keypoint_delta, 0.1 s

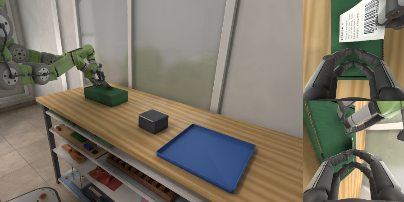R -340 350 1294, 47 64 61, 39 -77 51, 0, tips 19 -6 145, 18 5 146, -18 7 145, -18 -3 145. L -379 407 1380, 30 93 -22, -60 1 -80, 2, tips 19 9 147, 18 -9 147, -18 -9 146, -18 9 146. Base. Camera 508, 1 36 93, 100 -3 0

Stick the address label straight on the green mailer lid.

R500501501499503497502496501t500519489i500470480m500474485r500530480 L500507500502500501496500494t500500500i500500500m500495502r500501501 B500500500
